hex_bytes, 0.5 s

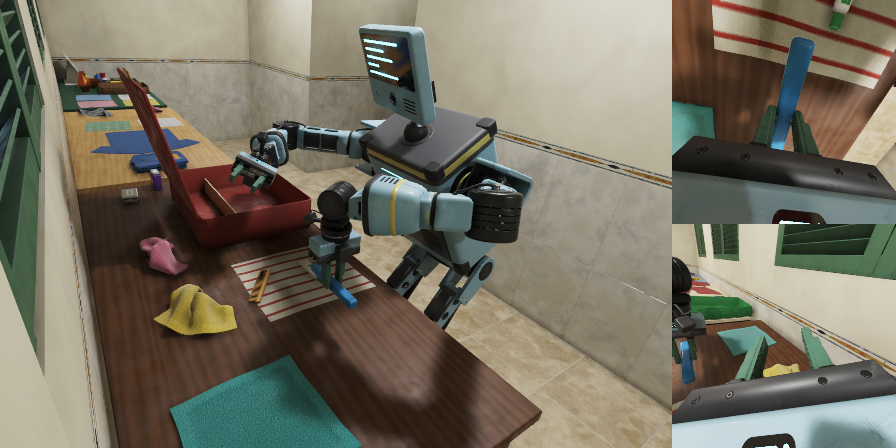R -210 371 936, -11 0 -99, -92 -39 10, 48. L 26 544 779, 0 100 1, 85 -1 53, 23. Base. Camera 654, 3 45 89, 100 -6 0

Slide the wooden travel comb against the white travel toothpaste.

57870D8FB7CE40993E90A800800800800800800CF9800800800
